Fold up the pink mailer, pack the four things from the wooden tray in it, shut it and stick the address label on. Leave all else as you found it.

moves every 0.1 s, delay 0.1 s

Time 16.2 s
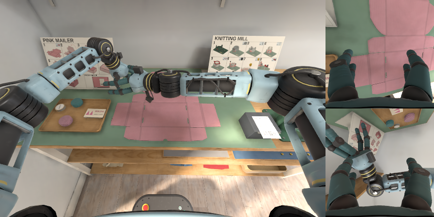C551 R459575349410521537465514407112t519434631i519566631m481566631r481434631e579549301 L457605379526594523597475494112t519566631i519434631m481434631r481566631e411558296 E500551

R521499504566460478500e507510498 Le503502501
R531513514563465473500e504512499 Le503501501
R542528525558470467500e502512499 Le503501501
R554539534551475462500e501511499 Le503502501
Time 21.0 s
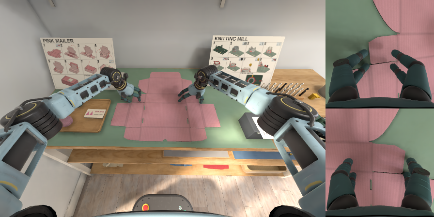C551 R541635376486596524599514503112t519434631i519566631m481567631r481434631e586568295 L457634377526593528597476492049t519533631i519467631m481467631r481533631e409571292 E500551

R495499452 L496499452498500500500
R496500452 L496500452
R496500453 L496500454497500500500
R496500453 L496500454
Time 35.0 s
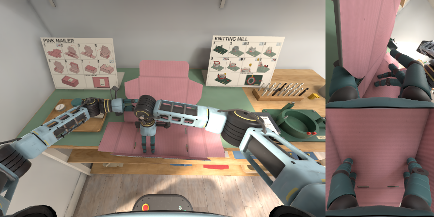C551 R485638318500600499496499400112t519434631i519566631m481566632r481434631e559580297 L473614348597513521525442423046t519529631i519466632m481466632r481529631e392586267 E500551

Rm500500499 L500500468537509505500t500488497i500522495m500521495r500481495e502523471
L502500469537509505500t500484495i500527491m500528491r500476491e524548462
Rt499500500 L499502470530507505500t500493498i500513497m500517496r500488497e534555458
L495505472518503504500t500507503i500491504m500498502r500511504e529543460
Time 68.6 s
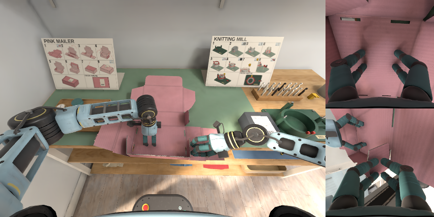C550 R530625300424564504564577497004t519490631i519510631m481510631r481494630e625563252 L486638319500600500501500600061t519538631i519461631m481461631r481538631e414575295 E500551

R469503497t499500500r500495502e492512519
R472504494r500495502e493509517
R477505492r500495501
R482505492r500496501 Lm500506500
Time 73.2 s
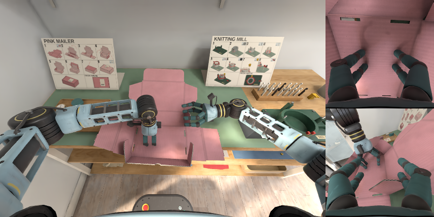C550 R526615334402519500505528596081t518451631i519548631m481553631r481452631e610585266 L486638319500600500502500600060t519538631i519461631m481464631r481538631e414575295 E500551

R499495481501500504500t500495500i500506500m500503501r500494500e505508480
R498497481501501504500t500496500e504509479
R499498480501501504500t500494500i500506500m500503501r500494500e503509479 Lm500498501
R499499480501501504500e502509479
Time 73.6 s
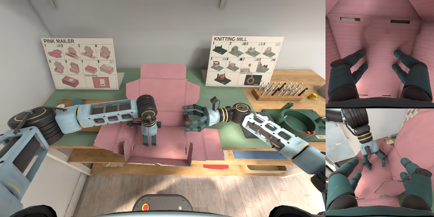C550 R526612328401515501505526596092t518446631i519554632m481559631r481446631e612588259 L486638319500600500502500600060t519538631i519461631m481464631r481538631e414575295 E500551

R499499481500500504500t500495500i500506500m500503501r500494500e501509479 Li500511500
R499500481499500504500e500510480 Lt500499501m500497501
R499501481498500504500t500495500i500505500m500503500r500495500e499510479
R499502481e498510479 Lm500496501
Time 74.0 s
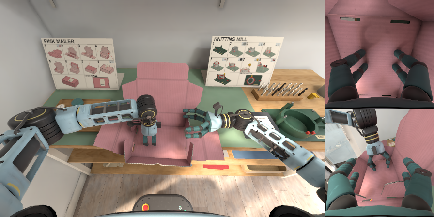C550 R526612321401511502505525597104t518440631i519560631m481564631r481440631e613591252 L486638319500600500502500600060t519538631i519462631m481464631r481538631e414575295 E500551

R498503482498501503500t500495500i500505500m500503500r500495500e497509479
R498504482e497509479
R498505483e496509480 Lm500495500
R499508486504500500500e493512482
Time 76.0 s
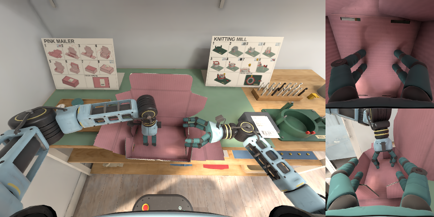C550 R526615314400509504505512599086t518447633i519549634m481547634r481452634e602604239 L486638319500600500501500600059t519538631i519463631m481461631r481538631e414575295 E500551

R499507503503500500500t500502500i500498499m500501499r500500499e485512496 Li500506500
R499507503504500500500t500504500i500495499m500498499r500503499e482513496
R499507503504500500500t500503499i500498499m500500499r500500499e478514495
R499507502504500500500t500505499i500495499m500497499r500503499e474516494
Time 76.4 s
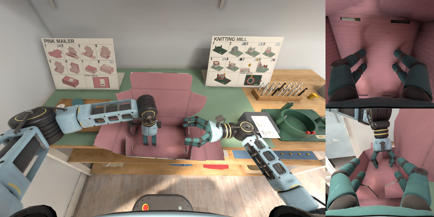C550 R526616315400509504504508600079t518450633i519545633m481543633r481458633e597608239 L486638319500600500501500600059t519538631i519463631m481462631r481538631e414575295 E500551

R499508502505500500500i500497499m500499499r500500499e469518494
R498508502505500500500t500507500i500492499m500495499r500504499e460520494
R498509501505501500500t500509499i500490498m500492498r500505498e454521495
Rt500511499i500488498m500490498r500505498e462515496 Li500505501
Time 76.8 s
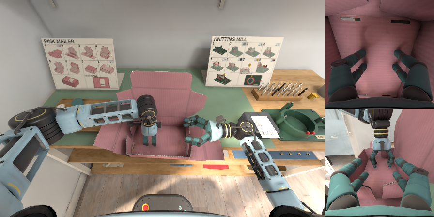C550 R526616315401510504504502600067t518457632i519540632m481538632r481467632e585614237 L486638319500600500501500600059t519538631i519463631m481461631r481538631e414575295 E500551

Rt500511498i500488498m500489497r500506498 Lm500498501
R498506500501500501500t500512499i500488498m500488498r500505499
Rt500511499i500489498m500489498r500505499 Lt500500501
R499505500500500501500t500501501i500503501m500503501r500491502
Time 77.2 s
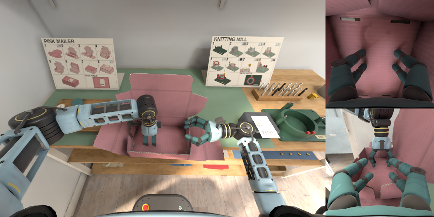C550 R526617315401510505505499600039t518471630i519526630m481527630r481479629e580616237 L486638319500600500502500600059t519538631i519463631m481461631r481538631e414575295 E500551

Rr500487503
Rm500507502r500484503
Rm500506501r500484502 Li500504500
R498505499m500505501r500484502
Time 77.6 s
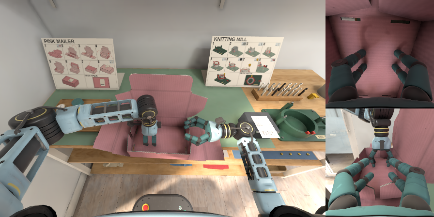C550 R526617316401509505505499600043t518470631i519530631m481529631r481476630e580616237 L486638319500600500502500600059t519538631i519463631m481462631r481537631e414575295 E500551

Rr500483501
Rm500504500r500483501 Lm500499500
Rm500503500r500483500 Lt499500500r500499500
Rr500483500
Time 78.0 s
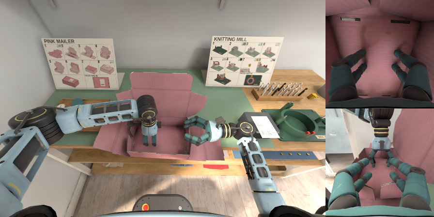C550 R526617316401510505505499600044t518470631i519530631m481532631r481473631e580616237 L486638319500600500502500600059t519538631i519463631m481461631r481537631e414575295 E500551

Rr500483500 Li500503500
Rm500501500 Lr500500501
Rr500484500 L499500498502507499500
Rr500484500 L498482497505517499500t500499500i500505500m500500501r500498500
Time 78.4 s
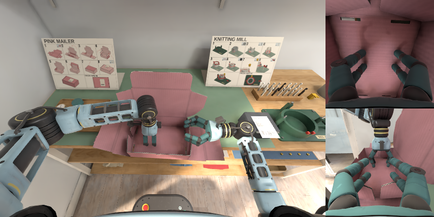C550 R526617316401510505505500600044t518470631i519530631m481532631r481470631e580616237 L486638319500600500502500600059t518538631i519463631m481461631r481537631e414575295 E500551

Rm500501500 L496464495510529497500t500488500i500513500m500512500r500488500
Rm500501500 L492451492516538495500i500512500m500512500
L488451488520544493500t500488500i500506500m500512500r500488500
L483453488523548491500t500495500i500505500m500506500r500494500
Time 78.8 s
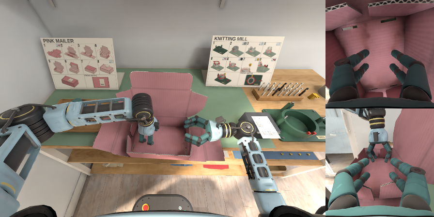C551 R526616315401510505505500600044t518470631i519530631m481530631r481468631e580616236 L485626317506599513535486593038t518528631i519473631m481470631r481528631e405568291 E500551

L475457489523549487500t500496500m500506500r500496500
L466462491522550483500t500493498i500511497m500511497r500490497
L456468493519549481500t500485495i500523492m500523492r500477492
Rm500503501r500487501 L450472495516547479500t500501500i500499500m500501500r500501500
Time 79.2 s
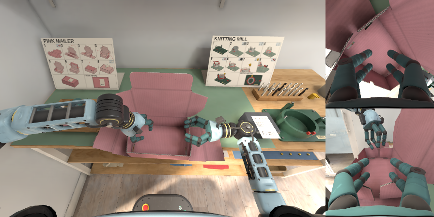C551 R526616315401510505505500600044t518470631i519530631m481530631r481468631e580616236 L476612314534590526574457552025t518521630i519480630m481479630r481520630e383560270 E500551

Rr500488501 L444476500514542478500m500494502
L437479504512535478500i500488504
Rm500504500 L431485507509528478500
Rr500490500 L426491508506522478500
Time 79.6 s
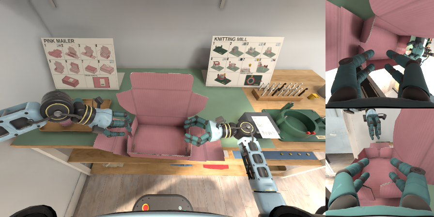C550 R526616315401510505505500600044t518470631i519530631m481530631r481467632e581616237 L458604313565575515575434506028t518523631i519478630m481478631r481522631e373553245 E500551

L425502508503517479500
Rr500490500 L428516508502512481500
Rr500491500 L435532507501508484500
L444544506500504487500
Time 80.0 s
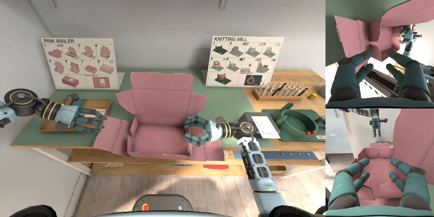C551 R527616315401510505505500600044t518470631i519530631m481530631r481468632e581616237 L433605315582557503557418490030t518524631i519477631m481477631r481523631e373553243 E500551

L460551504499502490500
Rm500504500 L481553502
Rr500490500 L503547500500500497500
L522534498
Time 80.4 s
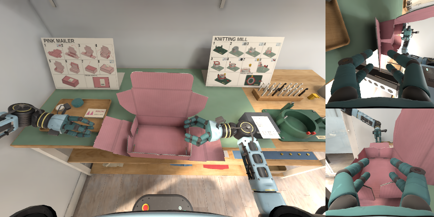C551 R527617315401510505505500600044t518470631i519530631m481530631r481469631e581616236 L421622317588547500547412489030t518524631i519477631m481477631r481523631e375560251 E500551

Rm500504501r500490500 L532515497502500500500t500503500i500497500m500497500r500503500
Rr500491500 L534495497505500499500
L538481497507500499500t500505500i500494500m500494500r500509501
Rr500496500 L541475498r500510501
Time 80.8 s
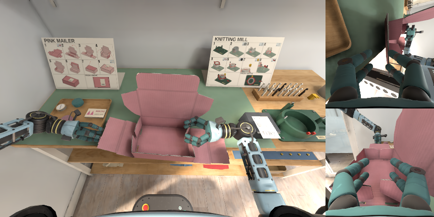C550 R527617315401510505505499600044t518470631i519530631m481533632r481463631e581616236 L430626316589545501545412485035t518526631i519475631m481475631r481522630e376561251 E500551

Rm500499500r500499500 L544476498504499499500t500509500i500490500m500490500r500518501
Rm500497500r500502500 L545482499505499498500t500510500i500489500m500490500r500519501
Rm500496500r500504500 L542488500507499499500r500516500
Rm500495499r500505500 L534493503507499501500e501499506
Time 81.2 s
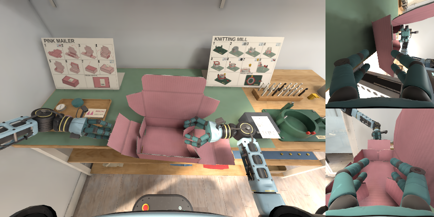C550 R526617315401510505505499600044t518470631i519530631m481535632r481462631e580616236 L444619316590544504544412480054t518535631i519466631m481465631r481543631e375559249 E500551

Rm500495499r500506500 L527495506507499503500
Rr500505500 L523496509507499505500r500493501
Rm500497500r500505500 L523499510507498507500t500506500i500494500m500493500r500495502
Rm500497500 L524502508506497509500i500494500r500492502
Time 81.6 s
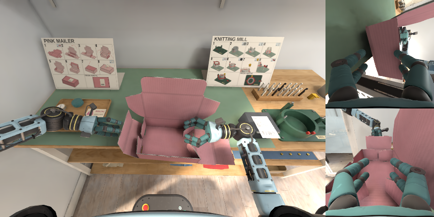C550 R526617315401509505505498600044t518470631i519530631m481531631r481468631e580616236 L453617318588546508546415474060t518538631i519462631m481463631r481554629e375559252 E500551

Rr500503500 L525505506506496511500r500491502
L525506504505495512500r500488502
L522505504505496510500r500486502
Rr500501499 L514503502r500486502
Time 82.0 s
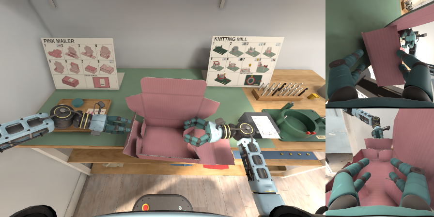C550 R526617315401509505505498600044t518470631i519530631m481530631r481471631e580616236 L461619320582556514557423471071t518543631i519457631m481456631r481552630e376559255 E500551

Rr500500499 Lr500487501
L502501500r500488501
Rr500499500 Lr500490500
Rm500500501r500498500
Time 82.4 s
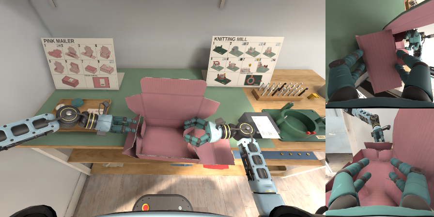C550 R526617315401509505505498600044t518470631i519530631m481530631r481471630e580616236 L463619321580558516560426470071t518544631i519457631m481456631r481543632e376560255 E500551

hold
Lr500495500
Rr500498501 Lr500496500
Rr500498501 Lr500497500
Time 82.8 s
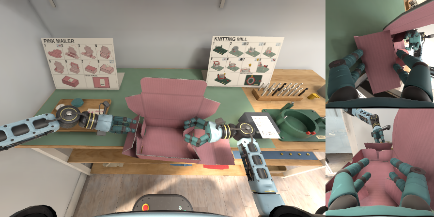C551 R526617315401509505505498600044t518470631i519530631m481531632r481471630e580616236 L463619321580558517560426470071t518544631i519457631m481456631r481541632e376560255 E500551

Rm500499500r500497501
Lr500498499
Lr500499499
R501503499t500502500i500497500m500495499r500503500
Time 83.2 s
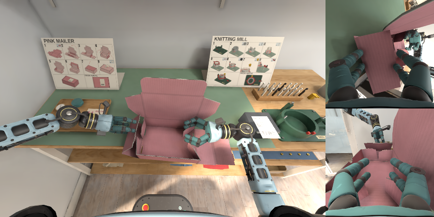C551 R526617315401509505505498600044t518470631i519530631m481531632r481470631e580616236 L463619321580558517560426470071t518544631i519457631m481456631r481541631e376560255 E500551

R505503497t500506499i500492499m500490498r500509498e495502499 Lr500499500
R508503496t500507498i500489498m500488497r500511497e493502498 Lr500499500
R510503495t500508498i500488497m500488497r500512497e492503497 Lr500500501
R511503495t500500501i500501501m500502501r500498501e492502498
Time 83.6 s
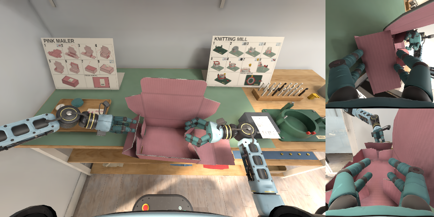C551 R528618314401509505505499600031t518476630i519523630m481522630r481478629e579616235 L463619321580558517560426470071t518544631i519457631m481456631r481542631e376560255 E500551

R512503495m500506502r500494502e492502498 Lr500500501
R512503495m500508503r500490503e492502499
R512503496i500503501m500508502r500492502e493502500 Lr500499500
R512503497m500507502r500492502e494502501
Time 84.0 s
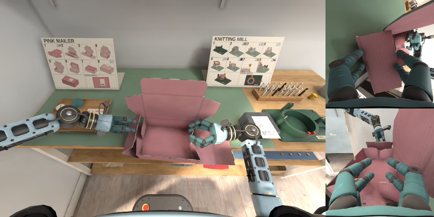C551 R532617313401509505505499600034t518475631i519525631m481523631r481478630e576617234 L463619321580558517560426470071t518544631i519457631m481456631r481544631e376560255 E500551

R511504498m500507501e495501502
R509504499r500493502e496501502
Rr500493501
R503504499
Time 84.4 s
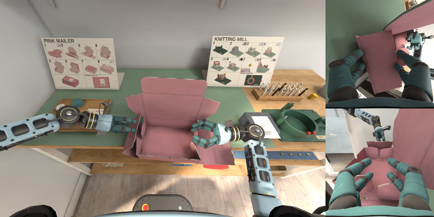C550 R535617313401509505505499600034t518475631i519525631m481525632r481477631e575617235 L463619321580558517560426470071t518544631i519457631m481456631r481544631e376560255 E500551

Rr500491501
hold
hold
Rr500490501 L488499499499503497500t500498500i500503500m500503500r500497500
L475499498498506493500t500492500i500512500m500512500r500488500
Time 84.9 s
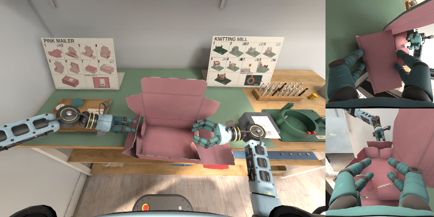C551 R535617313401509505505499600034t518475631i519525631m481525632r481477631e575617235 L463619321580558516560426470071t518543631i519457631m481456631r481545631e376560255 E500551

Rr500489501 L467501498497507490500t500482499i500526497m500526497r500474497
L468505499497506489500t500474495i500539490m500538490r500460490
Rm500504500 L470510500497504490500t500502500i500496500m500496500r500501500
Rr500488501 L473513501497503491500r500513501
